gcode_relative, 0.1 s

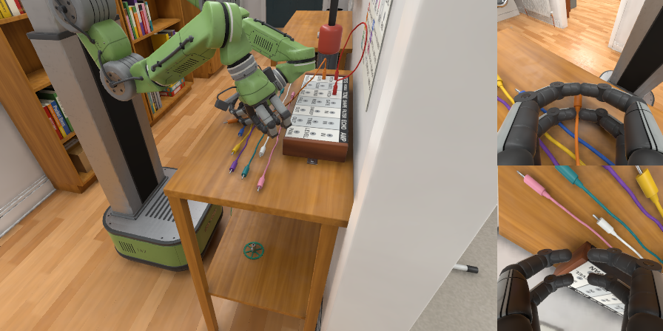R 575 -233 833, 43 4 -90, -60 76 -25, 18, tips 19 -17 130, 18 17 131, -18 17 130, -18 -17 131. L 418 -91 778, -68 -50 -53, -59 81 -1, 0, tips 18 5 131, 18 -5 132, -18 -12 130, -18 6 130. Base. Camera 689 -800 1183, -25 75 -61, 96 28 -4

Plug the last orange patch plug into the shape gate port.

T1 G91 G1 X0.0 Y0.0 Z0.0 A0.0 B0.0 C0.0 S17.7
